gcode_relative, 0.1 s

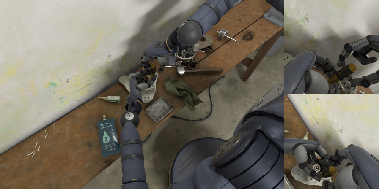R 487 60 193, 0 -1 -100, 92 40 0, 33, tips 15 23 125, 24 70 125, 7 71 126, -10 41 66, -22 39 59. L 493 67 149, -3 -100 -8, -100 3 0, 14, tips 15 -30 124, 24 -59 126, 6 -59 125, -10 -42 56, -22 -42 51. Base. Camera 137 405 783, 41 -33 -85, -66 -75 -3

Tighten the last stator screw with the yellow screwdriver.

T1 G91 G1 X0.5 Y-0.7 Z-0.5 A-0.1 B0.0 C9.2 S33.2
T2 G91 G1 X0.0 Y0.0 Z0.0 A0.0 B0.0 C0.0 S0.3
